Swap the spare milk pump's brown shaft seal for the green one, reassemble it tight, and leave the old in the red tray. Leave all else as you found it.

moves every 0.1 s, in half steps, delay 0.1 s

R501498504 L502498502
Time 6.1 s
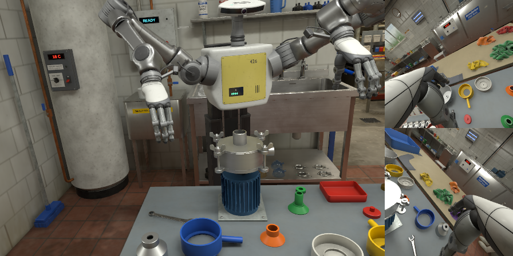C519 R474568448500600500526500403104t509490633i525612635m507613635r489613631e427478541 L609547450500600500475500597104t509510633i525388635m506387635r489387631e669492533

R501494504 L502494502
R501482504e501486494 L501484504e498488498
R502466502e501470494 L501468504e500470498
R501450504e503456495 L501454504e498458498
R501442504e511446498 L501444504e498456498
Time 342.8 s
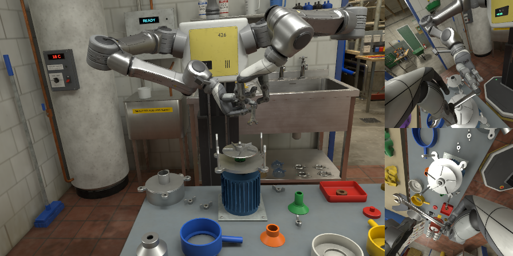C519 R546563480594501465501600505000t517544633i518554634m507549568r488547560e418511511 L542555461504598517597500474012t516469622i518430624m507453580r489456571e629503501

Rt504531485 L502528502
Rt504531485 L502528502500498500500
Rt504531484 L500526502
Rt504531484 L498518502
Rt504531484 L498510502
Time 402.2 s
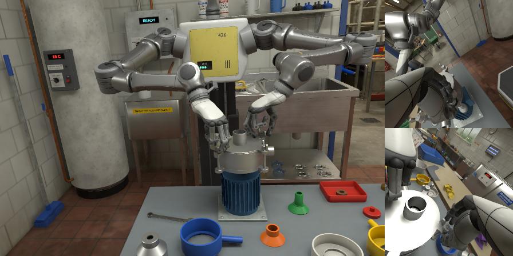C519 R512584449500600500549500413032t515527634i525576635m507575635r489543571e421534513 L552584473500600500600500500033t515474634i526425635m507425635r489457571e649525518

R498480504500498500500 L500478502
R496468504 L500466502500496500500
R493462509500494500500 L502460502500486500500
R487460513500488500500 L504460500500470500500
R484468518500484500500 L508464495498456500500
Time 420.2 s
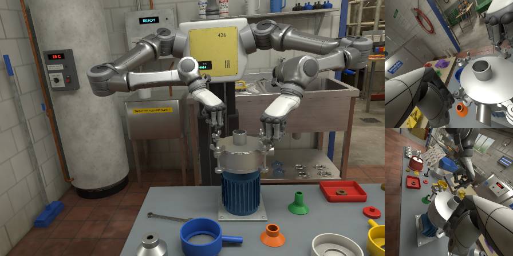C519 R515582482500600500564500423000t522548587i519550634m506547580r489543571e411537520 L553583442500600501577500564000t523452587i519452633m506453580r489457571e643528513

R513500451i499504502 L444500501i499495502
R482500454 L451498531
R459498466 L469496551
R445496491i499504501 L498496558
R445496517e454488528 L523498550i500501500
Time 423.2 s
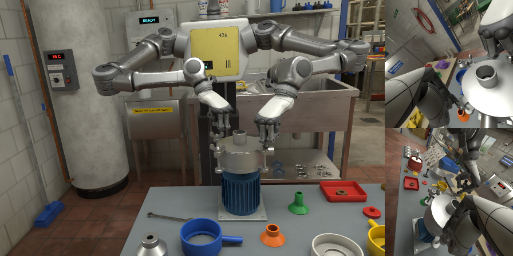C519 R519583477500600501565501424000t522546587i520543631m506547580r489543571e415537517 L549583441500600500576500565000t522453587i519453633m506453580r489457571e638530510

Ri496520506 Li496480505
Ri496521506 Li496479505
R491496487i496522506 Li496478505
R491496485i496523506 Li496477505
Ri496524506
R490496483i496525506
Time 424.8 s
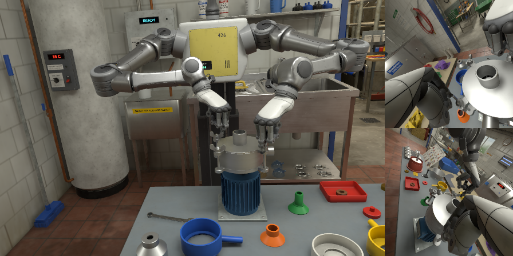C519 R518582479501600501564500424000t522547587i518556636m506547580r489543571e414538518 L549583441500600500577500564000t522452587i516430638m506453580r489457571e639529510

R498480502i496521501e496480496 L509480505i503516497
R494460497i497515501 L504466504i502512497
R479444494i498510500 L507454509
R459434496i500499500 L518444522i500503499
R438430498i502483498 L532438537
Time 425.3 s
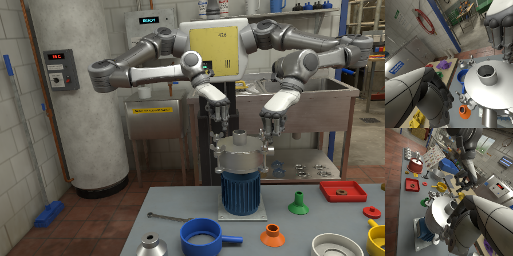C519 R516576479500600500564500424000t522548587i515577639m506547580r489543571e413532518 L553577442500600500577500564000t523452587i519447635m506453580r489457571e642525512

R419432498i503482497 L549438552
R407438495i502485497 L560444563e555446549
R401448491 L569450568
R407458491i501495499e439446556 L571456568
R429470493i501495499e456456544 L571464568
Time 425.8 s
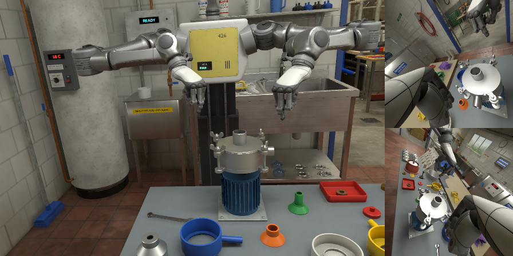C519 R496560478500600500564500423000t522548587i518556636m506547580r489543571e396518528 L566563454500600499577501564000t523452587i519448634m506453580r489457571e656513524

R453482496 L564472562
R478494500 L549482548
L531488529
L513496513
L505500506
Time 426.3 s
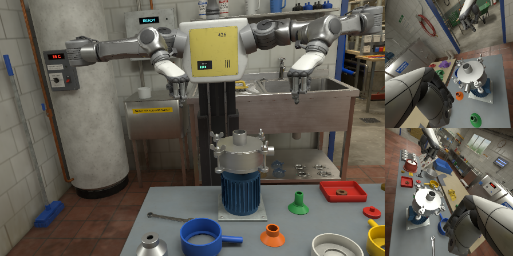C519 R485556477500600500564500423000t522548587i519550634m506547580r489543571e389511535 L580556468500600499577501564000t523452587i519448634m506453580r489457571e666502541

hold
hold
hold
hold
hold
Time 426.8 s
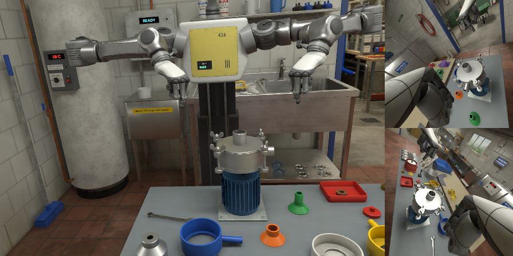C519 R486556476500600500564500423000t522548587i519550634m506547580r489543571e389511535 L580556468500600500577500564000t523452587i519448634m506453580r489457571e667501542

hold
hold
hold
hold
hold
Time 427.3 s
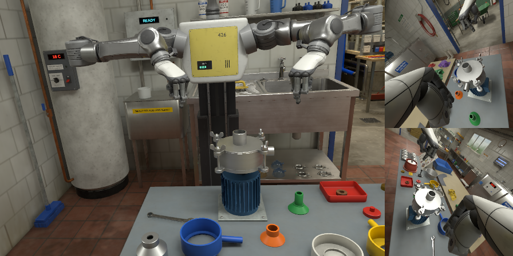C519 R486556476500600500564500423000t522548587i519550634m506547580r489543571e389511535 L580556468500600500577500564000t523452587i519448634m506453580r489457571e667501542

hold
hold
hold
hold
hold
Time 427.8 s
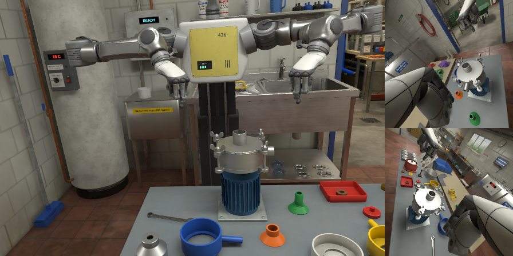C519 R486556476500600500564500423000t522548587i519550634m506547580r489543571e389511535 L580556468500600500577500564000t523452587i519448634m506453580r489457571e667501542

done
